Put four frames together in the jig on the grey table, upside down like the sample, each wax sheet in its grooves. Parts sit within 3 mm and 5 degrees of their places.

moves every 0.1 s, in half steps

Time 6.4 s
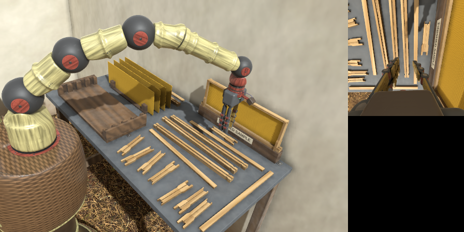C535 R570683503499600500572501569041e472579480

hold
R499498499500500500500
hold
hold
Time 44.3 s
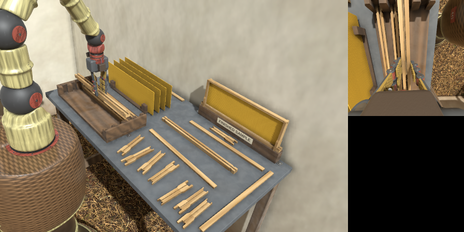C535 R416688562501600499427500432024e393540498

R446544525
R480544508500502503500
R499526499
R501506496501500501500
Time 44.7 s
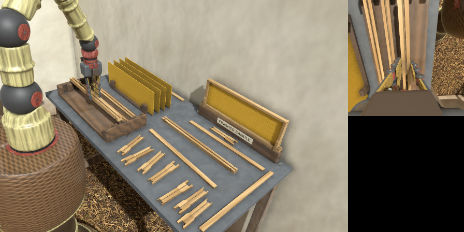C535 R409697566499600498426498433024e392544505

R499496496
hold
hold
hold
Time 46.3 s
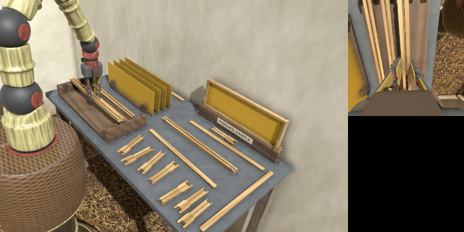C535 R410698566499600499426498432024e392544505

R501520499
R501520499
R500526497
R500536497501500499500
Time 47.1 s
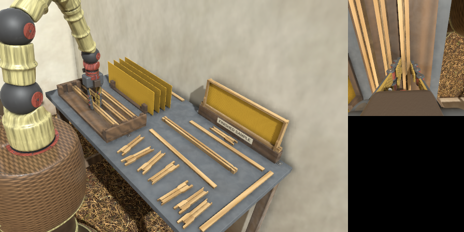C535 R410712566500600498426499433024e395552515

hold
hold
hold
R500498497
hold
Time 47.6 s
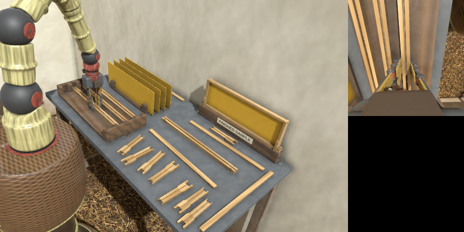C535 R410712566500600499426499433024e395552515

R500498497501500501514
hold
hold
hold
hold
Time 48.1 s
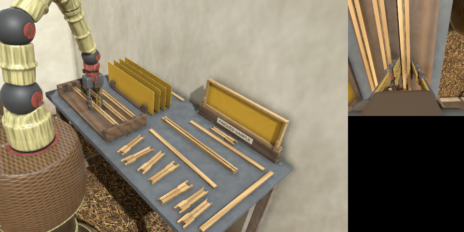C535 R410713566499600499426499433037e395552515

hold
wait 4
R499496496
hold
hold
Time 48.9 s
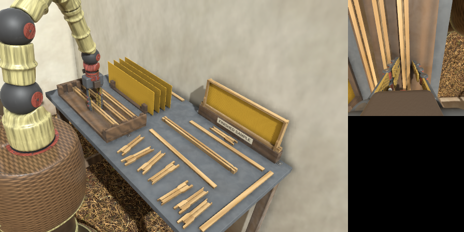C535 R410713566499600499426499433038e395552515

hold
R500472497
R507446496500500500503
R536434488
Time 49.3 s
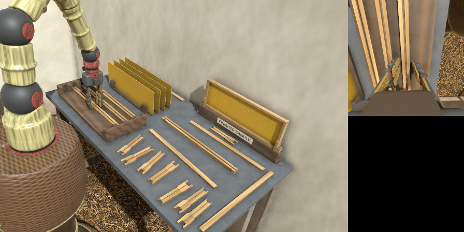C535 R410707566499600499426499433038e394549511

R568438475
R598452469
R614466468
R618476463
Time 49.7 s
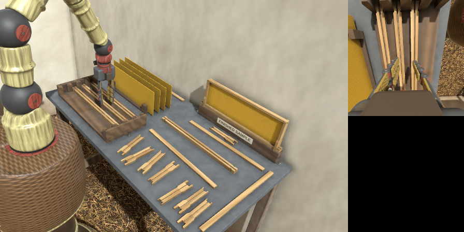C535 R429697560499600500426499433041e401544503

R619478462
R619480462
R619480462
R621480463
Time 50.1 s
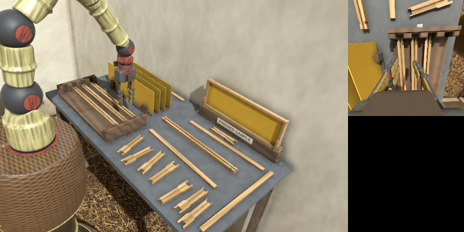C535 R454693553498600500426499433041e411545498

R621480463
R622480462
R621480461
R619480462
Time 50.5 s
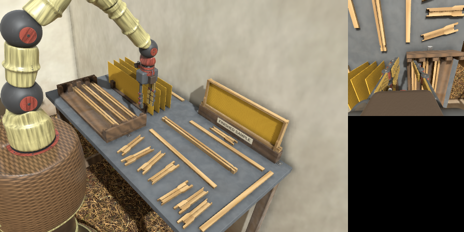C535 R480689545498600500426499433041e423547496

R619480462
R621480463
R619480465
R611482468
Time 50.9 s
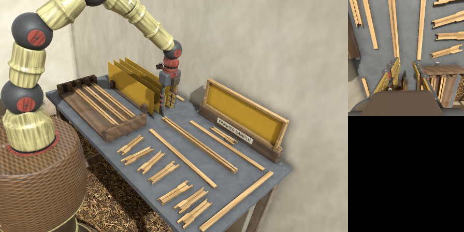C535 R506685538498600500426498433041e436552493

R597484470
R572486477
R548488484
R523492492
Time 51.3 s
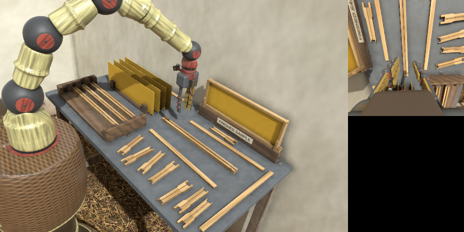C535 R523683533498600500426498433041e444557492

hold
R497498500500500497500
hold
hold
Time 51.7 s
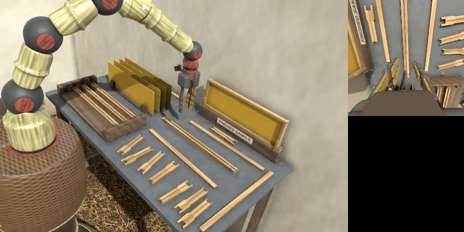C535 R524683532499600500426499433041e445557492

R497496500
hold
R493496501
hold
R494494503
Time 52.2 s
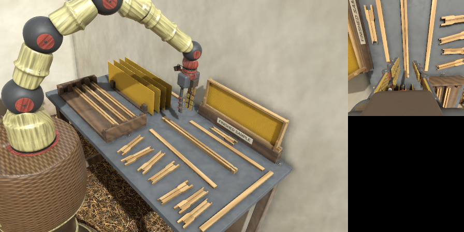C535 R524683533499600500426499433041e444557492

hold
R497496500
hold
hold
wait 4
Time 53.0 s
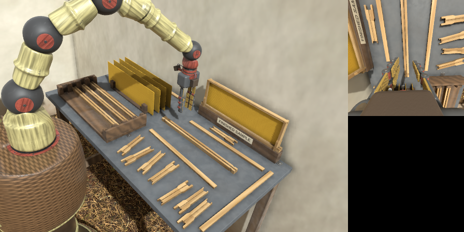C535 R524683533499600500426499433041e444557492

R510514485
R527534468
R543556450
R555568439
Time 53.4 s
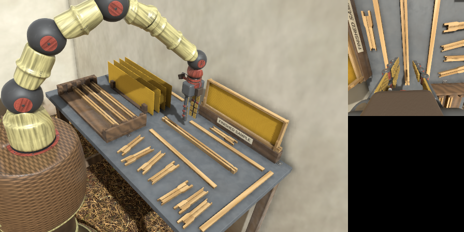C535 R531692525499600500426499433041e450561490

R556578434
R549580441
R532576461
R513568482
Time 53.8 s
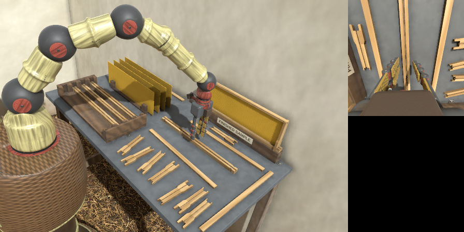C535 R540710515498600500426499433041e461573487

R500550494
R497534497
R499516499
R497506500
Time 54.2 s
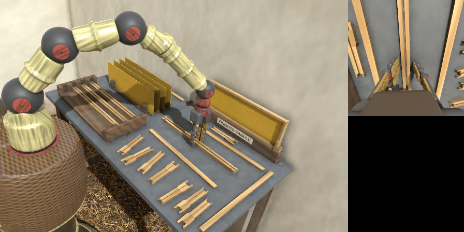C535 R540717514499600500426499433041e464579488

hold
hold
R497496500500500500472
hold
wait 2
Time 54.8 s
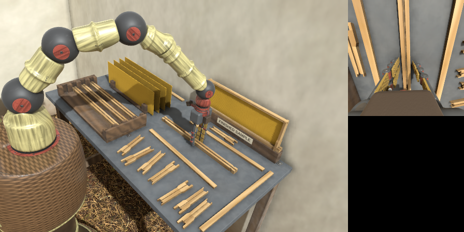C535 R540717514499600500426499433037e465579488

hold
hold
hold
hold
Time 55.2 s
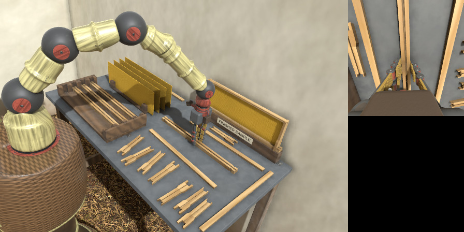C535 R540717514499600500426499433024e465579488

hold
hold
R497470500
R496442499
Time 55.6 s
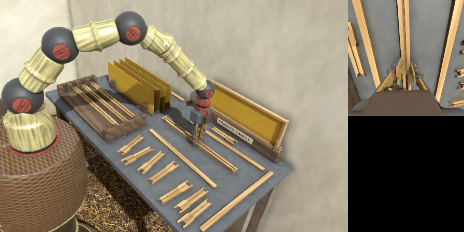C535 R540716514499600500426499433024e464578488

R494410500
R490392501
R483376505
R474372508
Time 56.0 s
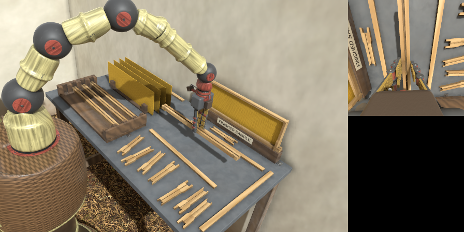C535 R539694515500600500426500433024e456565485

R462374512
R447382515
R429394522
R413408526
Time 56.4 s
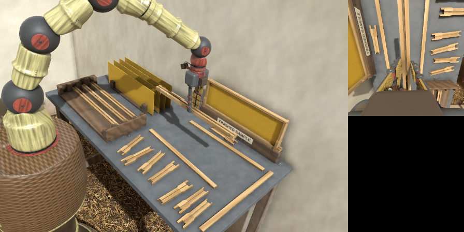C535 R529670518500600500426500433024e441550483

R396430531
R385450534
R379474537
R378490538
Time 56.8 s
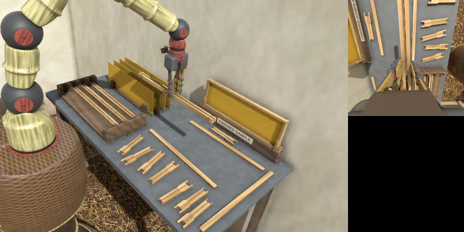C535 R505659525500600500426500433024e423540481

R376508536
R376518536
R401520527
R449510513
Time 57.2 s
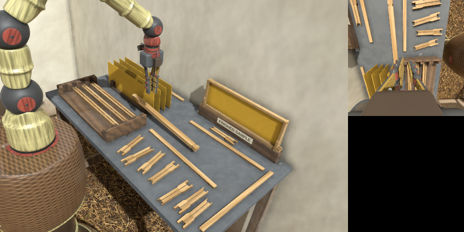C535 R481662532500600499426500433013e409535480

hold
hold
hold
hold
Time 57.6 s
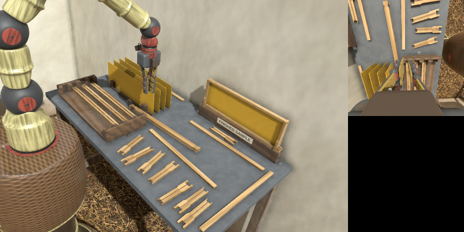C535 R480663533499600500426499433013e409535481

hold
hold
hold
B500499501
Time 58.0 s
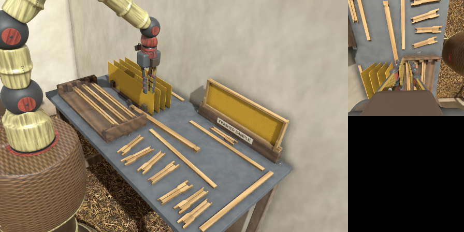C535 R480663533499600500426499433013e409535481

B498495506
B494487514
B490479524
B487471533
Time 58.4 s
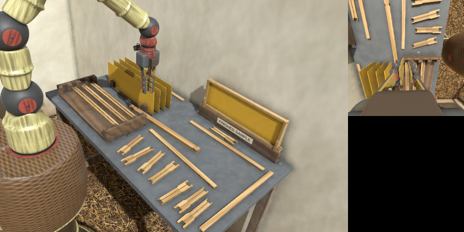C535 R478663533499600499429499430013e410535477

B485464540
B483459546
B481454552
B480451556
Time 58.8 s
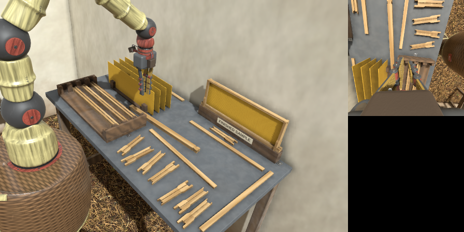C535 R475663529499600499439499421013e415535465

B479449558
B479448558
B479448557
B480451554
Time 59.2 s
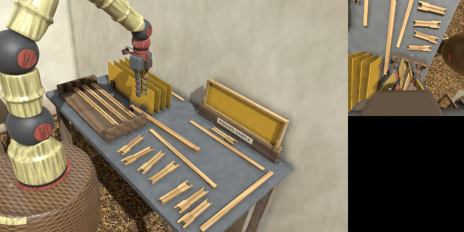C535 R472662524499600499454499411013e424535451

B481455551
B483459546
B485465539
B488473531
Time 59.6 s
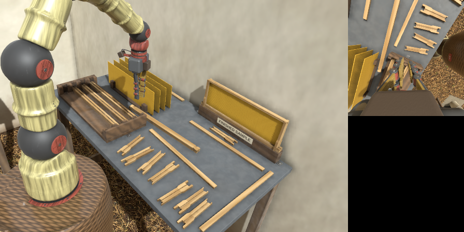C535 R471663520499600499466499406013e433535441

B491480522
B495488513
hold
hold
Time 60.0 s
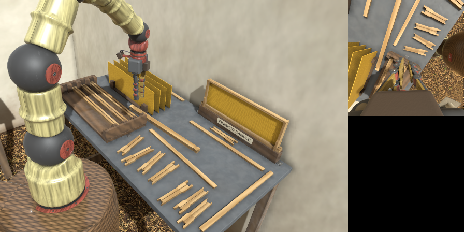C535 R470663519499600499471499404013e436535438

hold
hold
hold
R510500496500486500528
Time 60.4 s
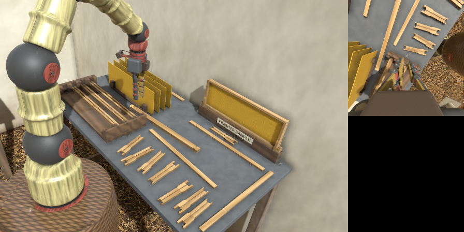C535 R470663519499600499471499404013e435535438

R518506499500470500500
R528510500500456500500
R535512502500444500500
R540514501500438500500
